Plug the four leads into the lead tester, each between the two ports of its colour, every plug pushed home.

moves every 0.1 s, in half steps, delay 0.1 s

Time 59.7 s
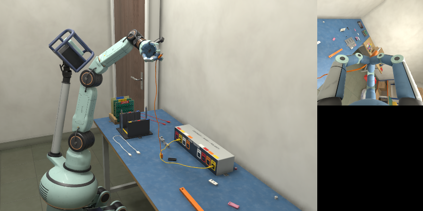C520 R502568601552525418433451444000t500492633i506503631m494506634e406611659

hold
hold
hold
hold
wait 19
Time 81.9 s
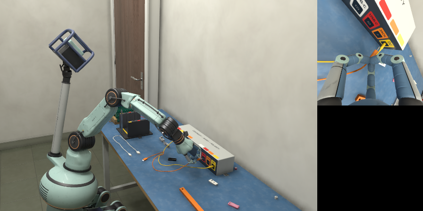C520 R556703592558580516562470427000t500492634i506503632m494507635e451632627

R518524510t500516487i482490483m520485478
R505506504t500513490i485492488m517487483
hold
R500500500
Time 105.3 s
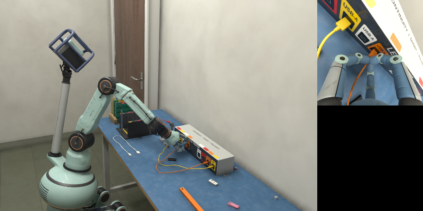C520 R542708644566567534563475426000t500491633i505502632m493505634e433619650

R498500499t500493500i509506501m493503499
Rt500493501i508505502m492503500
Rt500497500m496502501
hold
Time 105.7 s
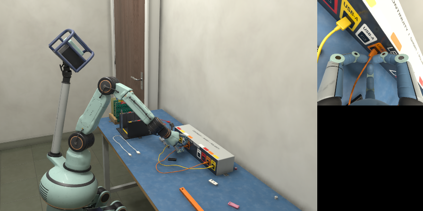C520 R541708644566567534563475426016t500484632i514508633m486508632e433619650

Rt500501500m501500500
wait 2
R484480491t500496500i503502500m496502500
R467456484
R456436480496502505500i503502500
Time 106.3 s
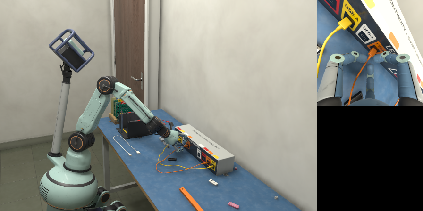C520 R538703642566567534563475426021t500482633i516509633m484509632e428617651

R453428482493504515500
R461436505491504524500
R470452529486506533500
R480468552485510537500
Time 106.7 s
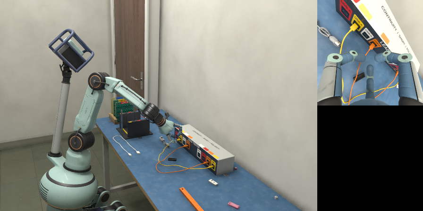C520 R529690643555579526564480426024t500480633i517510633m483510632e418613655

R485476571484512539500
R488484586483514543500
R489488599482516545500
R488492614484518547500
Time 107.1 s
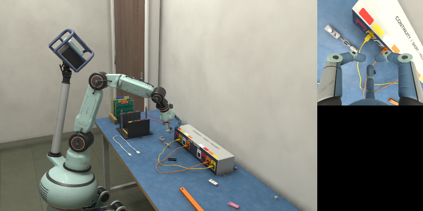C520 R525686661530595510561490421024t500480633i517510633m483510632e421615658

R489494626486520546500
R491496631491520537500
R489498633496518528500
R487502632500518513500
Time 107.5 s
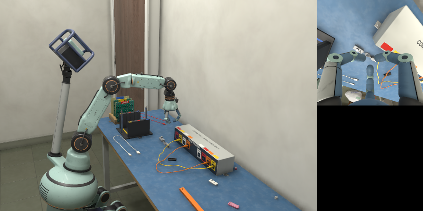C520 R522685689503600499550498414024t500480633i517510633m483510632e437624665

R486504634501518498500
R485504633500516485500
R485506631501514477500
R485512633499514468500
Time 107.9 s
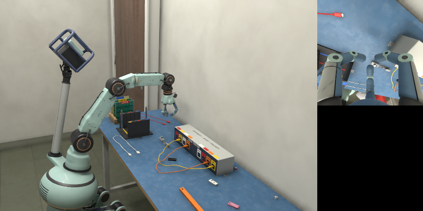C520 R518686719511599498539494408024t500480633i517510633m483510632e437627675

R485516633496514463500
R483524633493514460500
R484536627493512460500
R487558613492508464500
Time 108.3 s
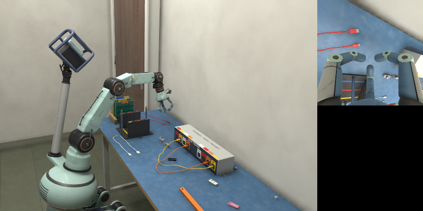C520 R515691748538592491525480405024t500480633i517510633m483510632e434632688

R490574589492506472500
R493572563496504484500
R497554537
R499530516501500498500
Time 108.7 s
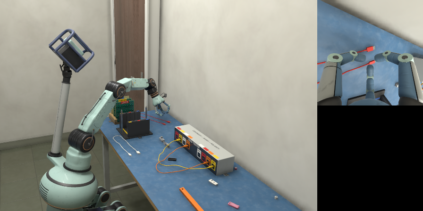C520 R514705762550586487519474405024t500480633i517510633m483510632e434641699

hold
hold
hold
hold
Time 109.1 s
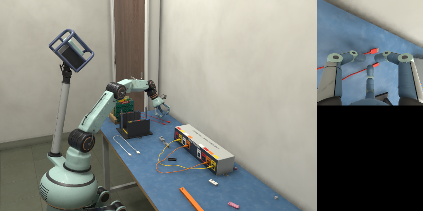C520 R514706763550586487519474405024t500480633i517510633m483510632e435642700

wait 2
R509518497
R519534493
R526538491502500501500
R526532491
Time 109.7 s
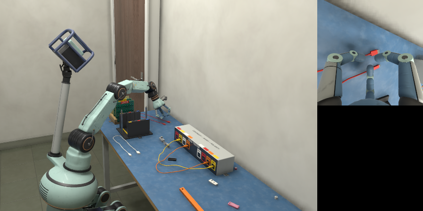C520 R516711762550586487519474405024t500480633i517510633m483510632e437644700

R516526495
R506518500
R500514500
R498512499
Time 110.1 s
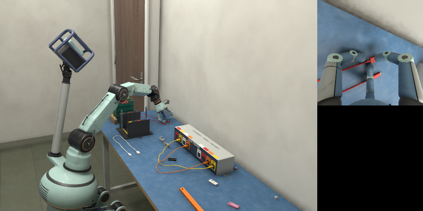C520 R519716761550586487519475405024t500481632i517510633m483510632e438645701

hold
hold
Rt500505501i496498500m503497501
hold
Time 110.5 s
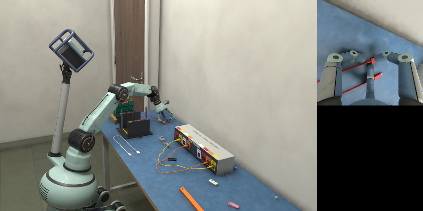C520 R519716761550586488519476405022t500482632i517510633m484510632e438645700

R501508498i496497500m503497501
Rt500504500i496497500m504497500
Rt500504500i496497500m504497500
Rt500504500i495498500m504497500
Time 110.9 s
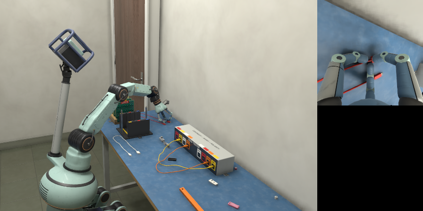C520 R519716761550586488519475405010t500488632i512506633m489507632e438645700

Rt500504500i495498500m504497500
Rt500504500i495498500m504497500
Rt500502500i499500500m502499500
Rt500504497i494497496m505497496
Rt500504497i493496496m506496496
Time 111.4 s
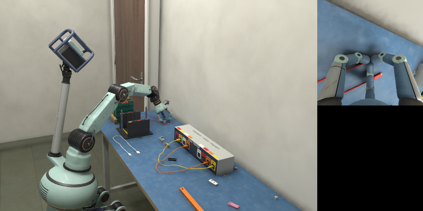C520 R519716761550586488519475405004t500491633i509505633m491505633e438645701

R502508501i493496496m506496496
Rt500504497i495497497m506495495
R502508501t500505497i495497497m507495495
Rt500506496i494497496m508495494
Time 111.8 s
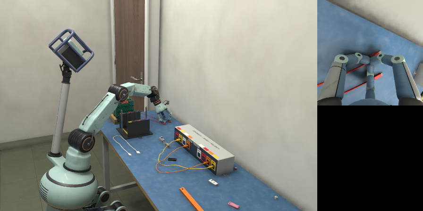C520 R519717761550586487519475405001t500491633i506503631m492506633e438645701

R502510501
Rt500507495i493496495m509494493
R502512501m509493492
Rt500507495i492495494m510493492
R502510501t500508494i491495493m511492491
R502508499
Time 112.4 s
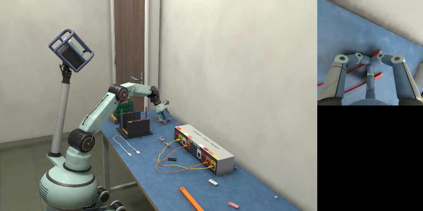C520 R519717761550586487519475405000t500492632i506504631m492506633e438645701

R502502499t500509494i490494493m512491490
R502496501t500509493i489494492m513491489
R500484500t500510493i489493491
R500470500t500511492i488493490m514490487
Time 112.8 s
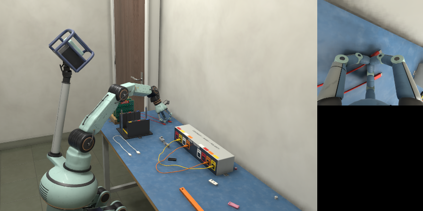C520 R519714761550586487519475405000t500492633i505503631m493506633e438645700

R500454500m515490487
R500446500t500512491i487492489m515490486
R498448499
R500456500
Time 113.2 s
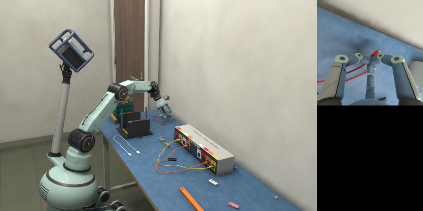C520 R519704761550586487519475405000t500492633i505503631m493506633e437643699

R502474501
R500492500
hold
hold
R487480488502498507500
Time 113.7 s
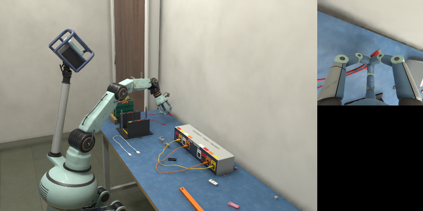C520 R519701761550586487519475405000t500492633i505503631m493506633e437643699

R472460468504494516500
R465450437506488529500t500513490i486492487m516489485
R468454413507484540500
R478466395508480544500t500514489i484490485m518488483
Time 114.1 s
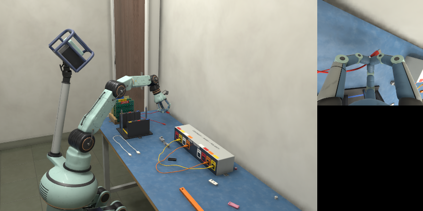C520 R513693751536593493529481406000t500492633i505503631m493506633e434632688

R487480385506476544500t500516487i482489483m520487480
R492488381503474539500i481489482m521487479
R494492381502472534500
R496496382499470523500
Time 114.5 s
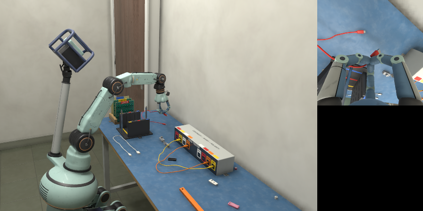C520 R510689726508600500549496413000t500492633i505503631m493506633e434625675

R496500382500470508500
R494500381500470492500
R496502382504472478500
R498508382508472467500
